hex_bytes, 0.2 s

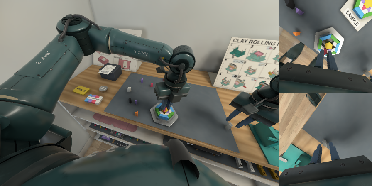R 391 353 189, 0 100 0, -59 0 80, 25. L 114 323 245, -1 100 0, 98 1 18, 12. Base. Camera 419, 0 70 71, 100 0 0

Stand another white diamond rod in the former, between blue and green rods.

7E47DC808800800800C5A7D981D806800800800E6E800800800
